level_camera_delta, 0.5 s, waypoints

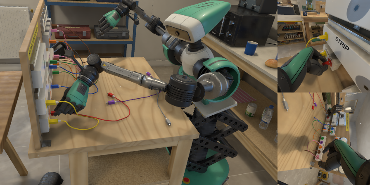R -169 388 1279, -70 71 7, -10 0 -100, 18, tips 15 24 124, 15 70 125, 6 43 74, -10 40 66, -22 39 59. L -245 509 710, -65 75 -13, -19 0 98, 0, tips 16 -37 124, 16 -59 125, 7 -45 63, -10 -43 56, -22 -42 51. Base. Camera 569, 4 50 87, 100 -9 0

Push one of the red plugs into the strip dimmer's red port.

R499500500500500500499t500500500i500500500m500500500r500500499l500500500 L485506504500500500500t504468483i507533482m500500499r500500500l501501501 B500500500
